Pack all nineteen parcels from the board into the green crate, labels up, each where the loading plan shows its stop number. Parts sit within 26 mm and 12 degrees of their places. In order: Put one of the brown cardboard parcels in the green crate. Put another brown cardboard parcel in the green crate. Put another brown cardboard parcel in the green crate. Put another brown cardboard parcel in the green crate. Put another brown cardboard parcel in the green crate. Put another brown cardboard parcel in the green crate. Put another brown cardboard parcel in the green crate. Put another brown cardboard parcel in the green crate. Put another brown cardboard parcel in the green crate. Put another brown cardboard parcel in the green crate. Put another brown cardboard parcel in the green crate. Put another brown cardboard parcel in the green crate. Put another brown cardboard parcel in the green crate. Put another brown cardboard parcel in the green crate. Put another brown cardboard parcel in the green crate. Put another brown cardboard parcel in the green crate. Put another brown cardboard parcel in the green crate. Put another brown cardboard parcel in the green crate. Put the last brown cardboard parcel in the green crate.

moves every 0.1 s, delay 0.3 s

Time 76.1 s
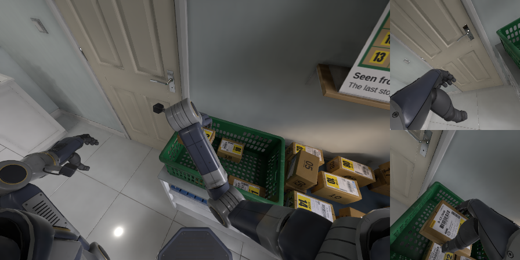C550 R500614345500600500542500591090t515495624i521599626m504599626r487599622l472596607e525618278 L403616320501597524500524403079t515500624i521406625m504406625r487406622l472405607e430631242 E500550

hold
hold
hold
Rt501527502i500484502m500492500r500497500
hold
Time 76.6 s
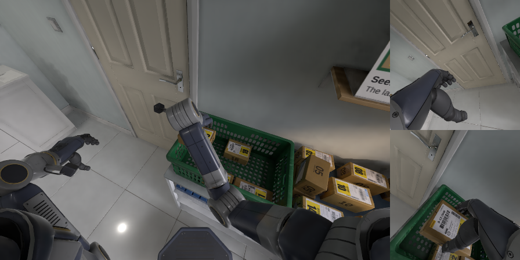C550 R499614345500600500542500591090t515495624i521599626m504599626r487599622l472596607e522618279 L402616320500597524500524403079t515500624i521406625m504406625r487406622l472405607e428631242 E500550

hold
hold
R502509499
R501520499
R500532499
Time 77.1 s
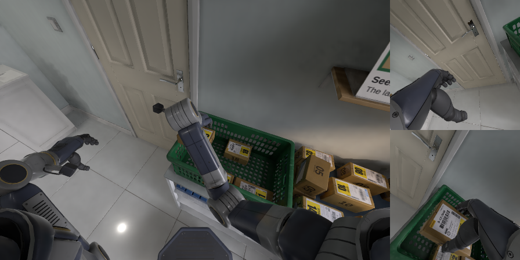C550 R499614345500600500542500591089t515495624i521599626m504599626r487599622l472596607e523618279 L402616320500597524500524403079t515500624i521406625m504406625r487406622l472405607e428631242 E500550

R501539499
R502544499
R502545499 L501499499
R502545500
R501542500
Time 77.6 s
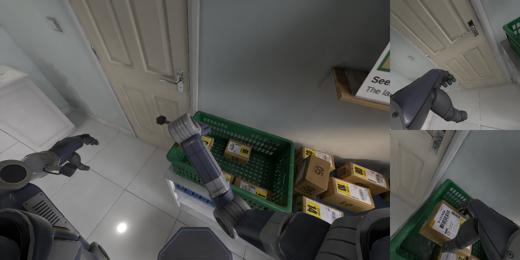C550 R499632345500600500542500591089t515495624i521599626m504599626r487599622l472596607e529625270 L402616320500597524500524403079t515500624i521406625m504406625r487406622l472405607e428631242 E500550

R501534499
R501524499
R501512499
R502503499
hold
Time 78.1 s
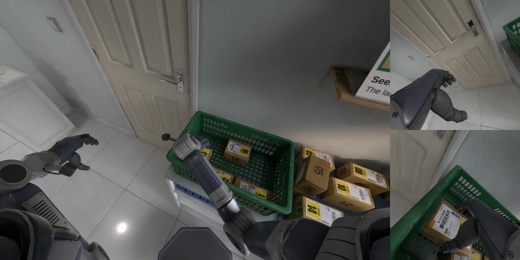C550 R499653345500600500542500591089t515495624i521599626m504599626r487599622l472596607e535629263 L402616320500597524500524403079t515500624i521406625m504406625r487406622l472405607e428631242 E500550

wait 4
R501499499
hold
hold
R497504502
R493511504
R494519503
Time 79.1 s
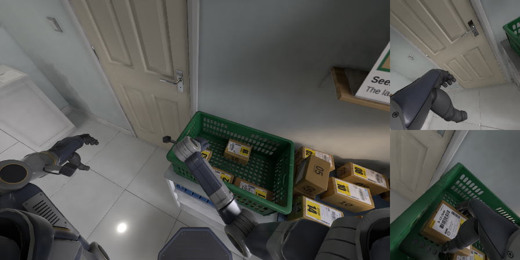C550 R500654345500600500542500591089t515495624i521599626m504599626r487599622l472596607e536629263 L402616320500597524500524403079t515500624i521406625m504406625r487406622l472405607e428631242 E500550

R499524501
R501526499
R502525498
R501519499500500500500
R501512499
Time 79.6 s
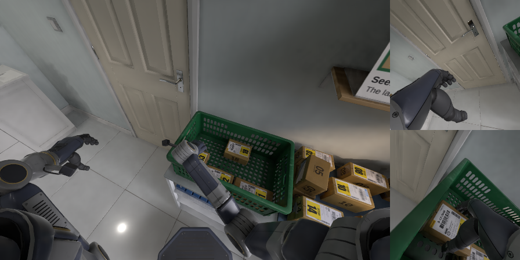C550 R497665347500600500542500591089t515495624i521599626m504599626r487599622l472596607e536629263 L402616320500597524500524403079t515500624i521406625m504406625r487406622l472405607e428631242 E500550

R500505499
hold
hold
hold
hold
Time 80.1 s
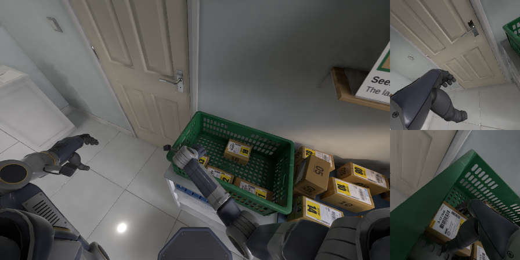C550 R497671347500600500542500591089t515495624i521599626m504599626r487599622l472596607e537630262 L402616320500597524500524403079t515500624i521406625m504406625r487406622l472405607e428631242 E500550

R501500499t500520502i499489502m501494500
Rt500507501i500496501m500498500r500499500
Rt500499500i500501500m500501500r500501500l500501500
Rt500498500i500502500m500502500r500502500l500502499
Rt500497500i500502500m500503500r500503500l500503499
Rt500497499i500503499m500504500r500505500l500504498
Rt500497499i500503499m500504500r500505500l500506497
Ri500503499m500503500l500505497
hold
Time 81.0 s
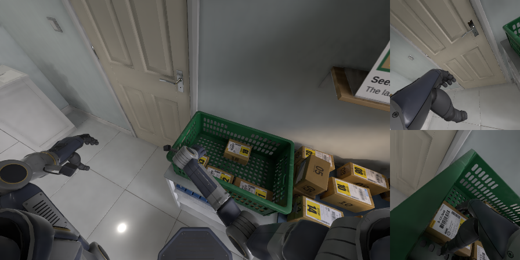C550 R497671347500600500542500591096t515490624i521604625m504603625r487603622l472598606e537630262 L402616320500597524500524403079t515500624i521406625m504406625r487406622l472405607e428631242 E500550

Ri500501500l500502499
hold
hold
hold
hold
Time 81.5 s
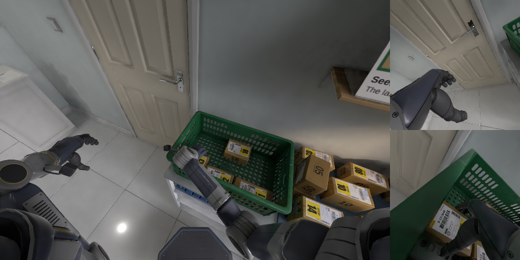C550 R497671347500600500542500591096t515488623i521606624m504605626r487606622l472603603e537630262 L402616320500597524500524403079t515500624i521406625m504406625r487406622l472405607e428631242 E500550

hold
R502498501496500502500
R502496502492501504500
R503494503489501505500
R503494503488501506500
R503494503489501506500
R502495502491500505500t500509502i500497501m500496500r501496500l500497502
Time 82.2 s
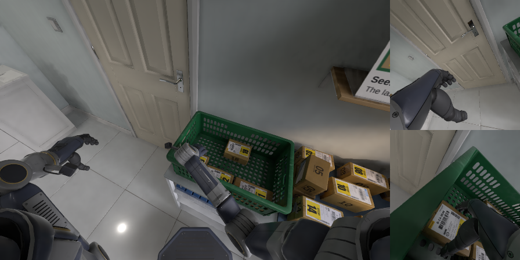C550 R497670347496600492542509590096t515488623i521606624m504605626r487606622l472604603e535628265 L402616320500597524500524403079t515500624i521406625m504406625r487406622l472405607e428631242 E500550

R502497501495500502500t500510501i500489501m500489500r501488500l500491505
Ri500490501m500489500r500488500
R501500500500500500500t500505500i500495500m500496500r500495500l500497501
R501499499t500501500i500501500r500499500l500499500
R498500493t500501500i500498500m500498500
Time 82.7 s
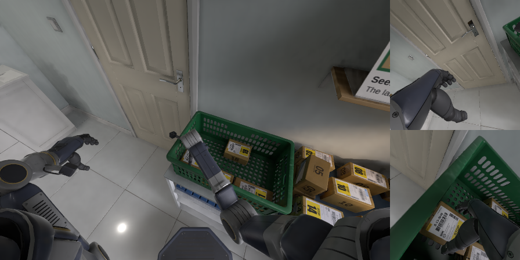C550 R498668348489597476542526587086t515497624i521598626m504598626r488598622l472598606e533626270 L402616320500597524500524403079t515500624i521406625m504406625r487406622l472405607e428631242 E500550

R495501487m500498500l501498501
R494501484r500499500l501498501
R494500484m500498500
R493501484m500499500l500500501
R494500486l500501500
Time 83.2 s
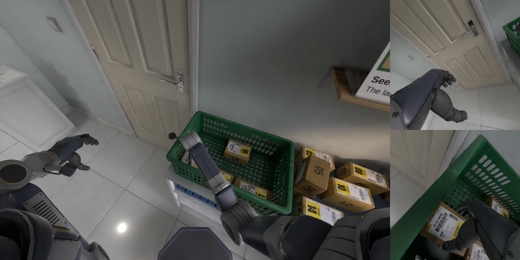C550 R497669345489597476542526587081t515499624i521594625m504595625r488595622l472595607e533627267 L402616320500597524500524403079t515500624i521406625m504406625r487406622l472405607e428631242 E500550

R497500491l500501499
hold
hold
R503489503l499503499
R504476507
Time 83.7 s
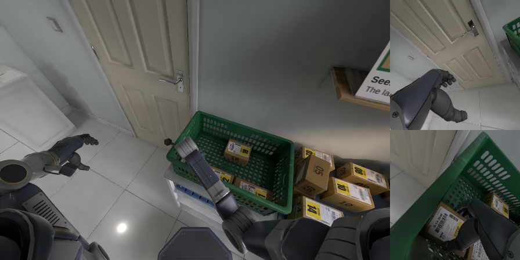C550 R494669339489597477542526587080t515499624i521594625m504594625r488595622l473593608e534628265 L402616320500597524500524403079t515500624i521406625m504406625r487406622l472405607e428631242 E500550

R504461507
R503450503
R506445498
R511446494
R523455488500500500500
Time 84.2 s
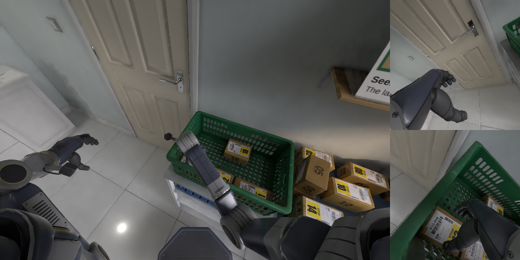C550 R495657341489597477542526587080t515499624i521594625m504594625r488595622l472595607e531626269 L402616320500597524500524403079t515500624i521406625m504406625r487406622l472405607e428631242 E500550

R535465482501500500500t500496500i500504500m500504500r500504500l500503499
R545479477501501499500t500488499i500509500m500512500r500512500l500508496
R550490474501501498500t500484496i500516496m500517497r500517497l500513492
R551497473502501498500i500512496e519513475
R551500473t500494497i500506497l499507495e517511471
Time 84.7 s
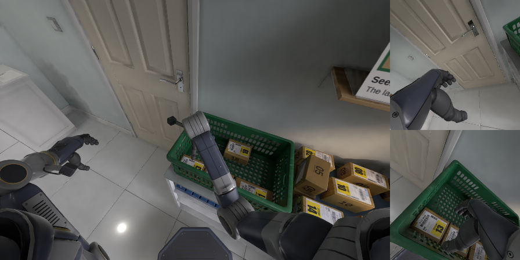C550 R506633336489597478542525587085t515497624i521596625m504596626r488597622l472597606e533626270 L402616320500597524500524403079t515500624i521406625m504406625r487406622l472405607e428631242 E500550

R551500474501500499500l499506496
R551499474502501499500l499504498
R551499474502501498500l499503498
R551499474
R551499474501501499500
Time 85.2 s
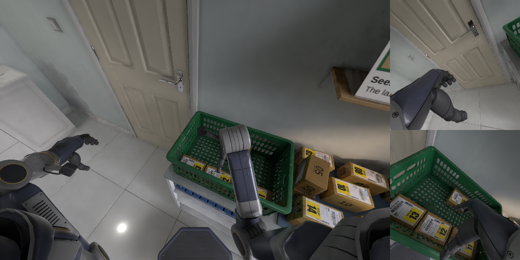C550 R534631322490598482544521588096t515482620i521607624m504612623r488612619l472608600e544632255 L402616320500597524500524403079t515500624i521406625m504406625r487406622l472405607e428631242 E500550

R550499474502501499500t500500499l500499500
R550500473502501498500
R550499473502501498500
R550499474502501499500
R550499474502501499500
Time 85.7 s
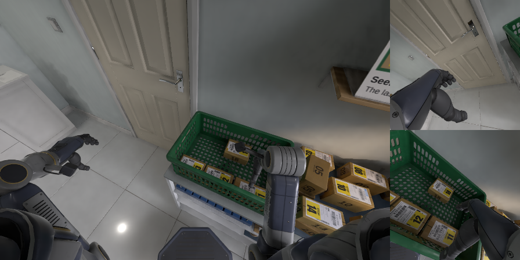C550 R561631309492599485545517588096t515482620i521607624m504612623r488612619l472609599e550633240 L402616320500597524500524403079t515500624i521406625m504406625r487406622l472405607e428631242 E500550

R550499474502501498500t500500501
R550499474
R551499474502500499500
R550500474502500499500
R550500473502501498500
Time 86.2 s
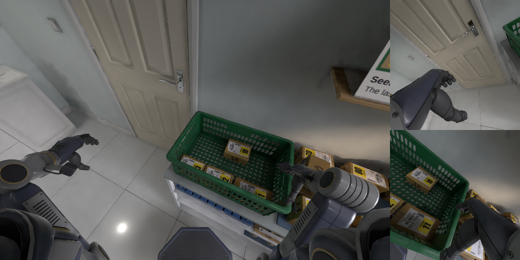C550 R588630295494599489547512587096t515482620i521607624m504612623r488612619l471609598e547633240 L402616321500597524500524403079t515500624i521406625m504406625r487406622l472405607e428631242 E500550

R550499474501501498500
R547499475501501498500
R543499477e537491523
R544499477501500499500e540493505
R547498475502501498500e542490501
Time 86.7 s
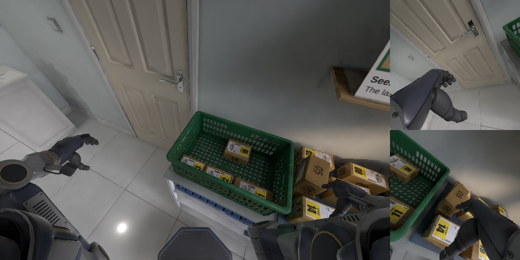C550 R616630281495600493549508587096t515482621i521607624m504612623r488612619l471609598e558630265 L402616320500597524500524403079t515500624i521406625m504406625r487406622l472405607e428631242 E500550

R549499473e542486503
R550499473501501498500
R550500474502501498500
R549502474502501498500
R545511475
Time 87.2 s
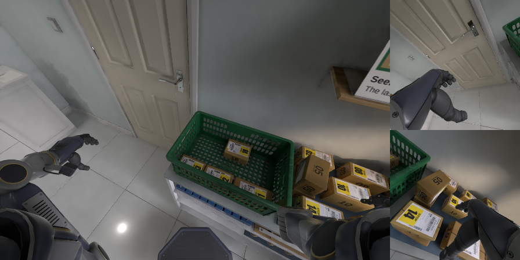C550 R641630269497600496550505587096t515482621i521607624m504612623r488612619l471609598e581623268 L402616320500597524500524403079t515500624i521406625m504406625r487406622l472405607e428631242 E500550

R540523478501501498500
R528530485
R513531492501501499500
R503523497
R499510500
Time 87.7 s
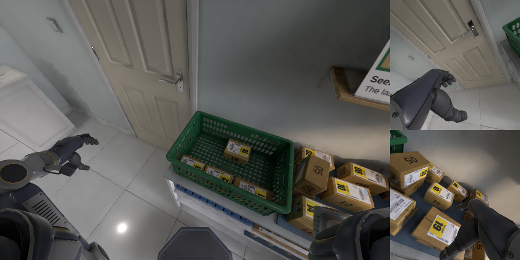C550 R665637256499600499551501586096t515482621i521607624m504612623r488612619l471609598e595616263 L402616321500597524500524403079t515500624i521406625m504406625r487406622l472405607e427631242 E500550

R499501500
hold
hold
hold
hold
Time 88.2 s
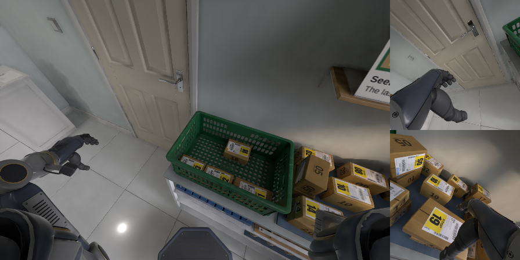C550 R668644255500600500551500586096t515482621i521607624m504612623r488612619l471609598e594617262 L402616321500597524500524403079t515500624i521406625m504406625r487406622l472405607e427631242 E500550

R498500500
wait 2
R499501499
R499509499
R499517499501499500500
R499518499
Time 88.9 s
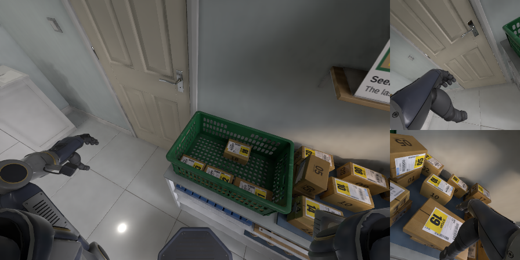C550 R667644255500600500551500586096t515482621i521607624m504612623r488612619l471609598e593618262 L402616321500597524500524403079t515500624i521406625m504406625r487406622l472405607e427631242 E500550

R499515499
R499508499
Ri500505497
Ri500505497
Rt500504502i500499500m500495502r500496502l501495504
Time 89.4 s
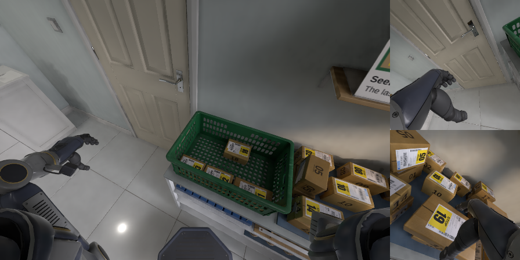C550 R667652256499600501551500586096t515482621i521607624m504612623r488612619l471609598e591620261 L402616321500597524500524403079t515500624i521406625m504406625r487406622l472405607e427631242 E500550

Rt500506503m500495503r500495503
R500500499t500507503i501498501m500495502r500495502
Rt500502501m500495501r500495501l500496502
Rm500495500r500495500l500497502
Rm500494500r500494500
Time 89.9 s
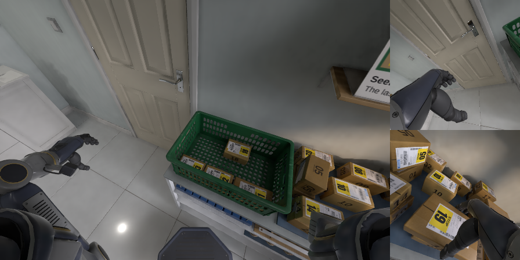C550 R667652256500600501551500586096t515485622i521606624m504607625r488608621l472604602e591620261 L402616320500597524500524403079t515500624i521406625m504406625r487406622l472405607e427631242 E500550

Rt500508502i500497501m500499500l500498501
Rt500518505i499491503m500497501r500497501l500498501
Rt500529506i499487504m500494501r500496501
Rt500531505i499486504m500492501r500495501
Ri500486504
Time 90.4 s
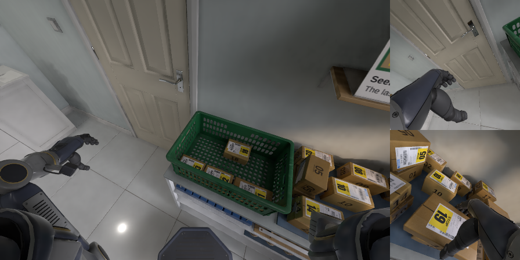C550 R667653255499600500551500586096t516486622i521606624m504604625r488603621l472600604e591620261 L402616320500597524500524403079t515500624i521406625m504406625r487406622l472405607e427631242 E500550

Rt500529505
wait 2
R499488499
R499475499
R500459499
R498448500
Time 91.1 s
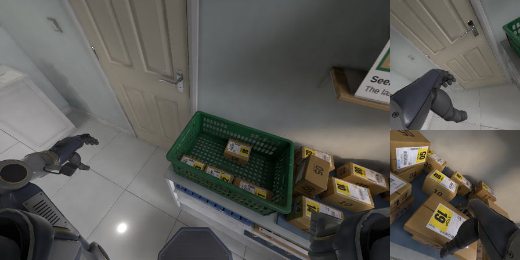C550 R667652255499600500550500586096t516487623i521605624m504603625r487603621l472600605e591619261 L402616321500597524500524403079t515500624i521406625m504406625r487406622l472405607e428631242 E500550

R493444504e516485509
R487449508500500500500e512487511
R484465511e503494510
R483481512e495502506
R483487512500500500500e489513486
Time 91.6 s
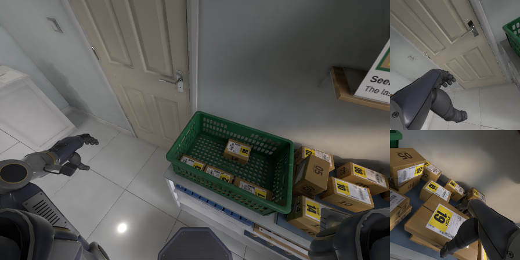C550 R665628257500600500551500586096t516487623i521605624m504603625r487603621l472600605e598613265 L402616321500597524500524403079t515500624i521406625m504406625r487406622l472405607e427631242 E500550

R483489512500499500500t499529505r500494501e487519470
R476493517e483519473
R465497526e475519486
R458499532e470518496
R456500534501499500500
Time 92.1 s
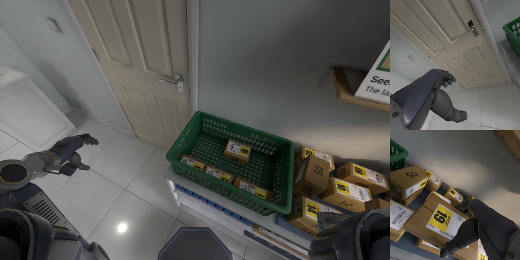C550 R656619264500600499550500587096t516487623i521605624m504603625r487603621l472600605e592619257 L402616320500597524500524403079t515500624i521406625m504406625r487406622l472405607e427631242 E500550

R456501534
R457501533500499501500
R458500532500499501500
R458501532t498529505r501494501
R457501533501499500500
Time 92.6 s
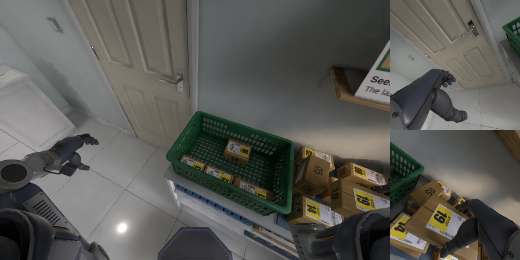C550 R634620282501600500549500587096t516487623i521605624m504603625r487603621l472600605e575628257 L402616320500597524500524403079t515500624i521406625m504406625r487406622l472405607e428631242 E500550

R457501533
R457501533500499501500
R458501533500499501500
R458500533500499500500
R458500533
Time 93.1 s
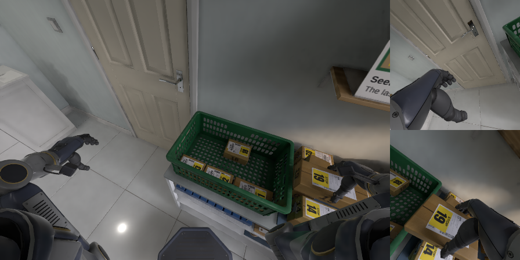C550 R610621300501600500548500588096t515487623i521605624m504603625r488603621l472600605e562632254 L402616320500597524500524403079t515500624i521406625m504406625r487406622l472405607e428631242 E500550

R457501533501499500500
R457501533
R458501533500499501500
R458500533
R458500533500499500500
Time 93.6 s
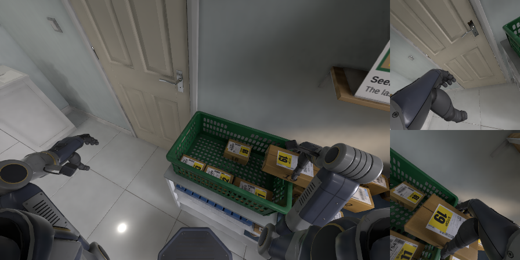C550 R587622319500600500547500588096t515487623i521605624m504603625r488603621l472600605e558632255 L402616320500597524500524403079t515500624i521406625m504406625r487406622l472405607e428631242 E500550

R458501533501499500500
R458501533501499500500t500528505i499488503
R458500533
R458500533500499501500
R458501533e497489530
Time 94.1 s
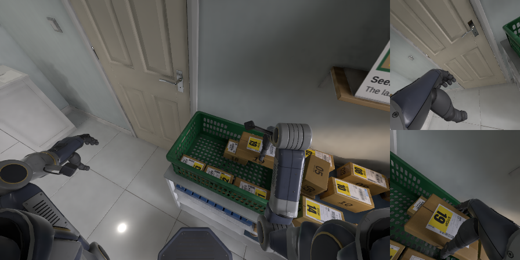C550 R564623337500600500545500589096t515487623i521605624m504603625r488603621l472600605e558630265 L402616320500597524500524403079t515500624i521406625m504406625r487406622l472405607e428631242 E500550

R458501533501499500500
R458500533501499500500
R458502532
R459507532501499500500
R464518528
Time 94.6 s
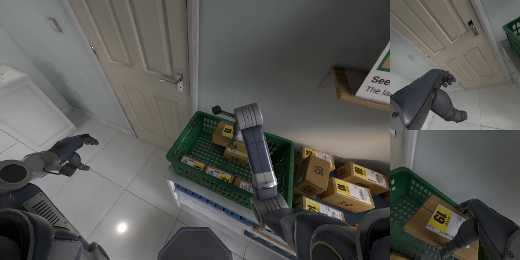C550 R541624356500600499544500590096t515486622i521605624m504603625r488603621l472600605e555623282 L402616320500597524500524403079t515500624i521406625m504406625r487406622l472405607e428631242 E500550

R471531523500499501500
R481542515500499501500r500494502
R492549507
R499547501
R501538499r500496501
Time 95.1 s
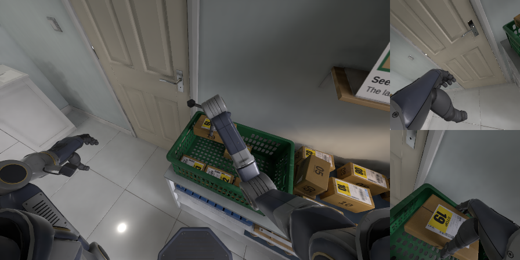C550 R521634372500600499543501590096t515486622i521605624m504603625r488603621l472600605e548619288 L402616320500597524500524403079t515500624i521406625m504406625r487406622l472405607e428631242 E500550

R502524498
R502511498
hold
hold
hold
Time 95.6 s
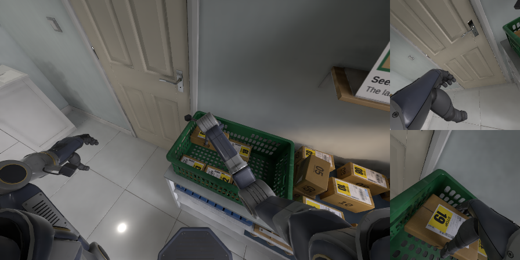C550 R520654373500600499542501591096t515486622i521605624m504603626r487603622l472600605e549622283 L402616320500597524500524403079t515500624i521406625m504406625r487406622l472405607e428631242 E500550

hold
hold
R502498499
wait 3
R498505499502500502500
R496512501503500503500
